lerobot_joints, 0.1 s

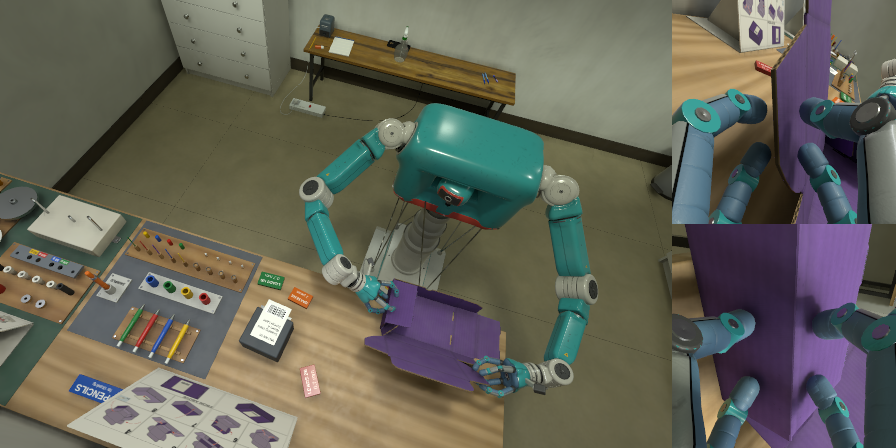R joints 54 42 -43 83 111 -66 -18, 512 -94 67, -6 83 -55, 67 45 60, 49, tips 0 -32 123, 31 0 123, 0 30 123, -33 0 123. L joints 47 41 -30 63 -37 50 -105, 638 190 124, 41 -91 1, -25 -10 96, 30, tips 0 22 123, 23 0 123, 0 -21 124, -22 0 123. Torso joints 362. Base. Camera 920 -202 1077, -51 -12 -85, -36 93 8
{"right_j1.pos": 54.0, "right_j2.pos": 42.4, "right_j3.pos": -42.6, "right_j4.pos": 82.7, "right_j5.pos": 111.4, "right_j6.pos": -65.9, "right_j7.pos": -17.7, "right_grip.pos": 39, "right_thumb_x.pos": 0.0, "right_thumb_y.pos": -32.1, "right_thumb_z.pos": 123.4, "right_index_x.pos": 31.3, "right_index_y.pos": 0.0, "right_index_z.pos": 122.8, "right_middle_x.pos": 0.0, "right_middle_y.pos": 30.4, "right_middle_z.pos": 122.8, "right_ring_x.pos": -32.8, "right_ring_y.pos": 0.0, "right_ring_z.pos": 123.2, "left_j1.pos": 46.9, "left_j2.pos": 40.6, "left_j3.pos": -30.4, "left_j4.pos": 63.1, "left_j5.pos": -36.6, "left_j6.pos": 50.4, "left_j7.pos": -104.5, "left_grip.pos": 24, "left_thumb_x.pos": 0.0, "left_thumb_y.pos": 21.9, "left_thumb_z.pos": 123.0, "left_index_x.pos": 22.9, "left_index_y.pos": 0.0, "left_index_z.pos": 123.3, "left_middle_x.pos": 0.0, "left_middle_y.pos": -21.2, "left_middle_z.pos": 123.5, "left_ring_x.pos": -22.0, "left_ring_y.pos": 0.0, "left_ring_z.pos": 123.4, "t1.pos": 362.4, "forward.pos": 0.0, "left.pos": 0.0, "turn_left.pos": 0.0}

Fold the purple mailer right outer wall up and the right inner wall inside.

{"right_j1.pos": 53.9, "right_j2.pos": 41.7, "right_j3.pos": -44.1, "right_j4.pos": 81.4, "right_j5.pos": 109.8, "right_j6.pos": -66.2, "right_j7.pos": -18.2, "right_grip.pos": 27, "right_thumb_x.pos": 0.0, "right_thumb_y.pos": -31.9, "right_thumb_z.pos": 123.4, "right_index_x.pos": -1.9, "right_index_y.pos": 0.0, "right_index_z.pos": 107.3, "right_middle_x.pos": 0.0, "right_middle_y.pos": 7.9, "right_middle_z.pos": 114.8, "right_ring_x.pos": -26.3, "right_ring_y.pos": 0.0, "right_ring_z.pos": 122.1, "left_j1.pos": 48.2, "left_j2.pos": 38.9, "left_j3.pos": -30.3, "left_j4.pos": 59.7, "left_j5.pos": -36.0, "left_j6.pos": 53.4, "left_j7.pos": -105.6, "left_grip.pos": 16, "left_thumb_x.pos": 0.0, "left_thumb_y.pos": 16.9, "left_thumb_z.pos": 123.0, "left_index_x.pos": 17.9, "left_index_y.pos": 0.0, "left_index_z.pos": 123.3, "left_middle_x.pos": 0.0, "left_middle_y.pos": -15.2, "left_middle_z.pos": 123.5, "left_ring_x.pos": -15.9, "left_ring_y.pos": 0.0, "left_ring_z.pos": 123.5, "t1.pos": 361.5, "forward.pos": 0.0, "left.pos": 0.0, "turn_left.pos": 0.0}
